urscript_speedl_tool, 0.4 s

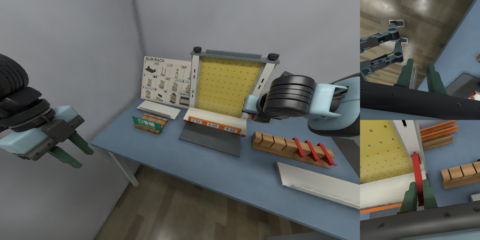R 278 291 350, 25 73 64, 93 0 -36, 13. L -252 280 158, 21 97 -8, 22 3 98, 28. Base. Head 0 43. Camera 522, 0 69 73, 100 0 0

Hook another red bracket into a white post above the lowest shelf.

speedl(in_tool([0.006, 0.002, 0.006, 0.00, 0.00, 0.00]), a=5) # right
rq_move(255) # right
speedl(in_tool([0.000, 0.000, 0.000, 0.00, 0.00, 0.00]), a=5) # left
rq_move(191) # left
set_base([0.000, 0.000, 0.000])
set_head([0.00, 0.00])
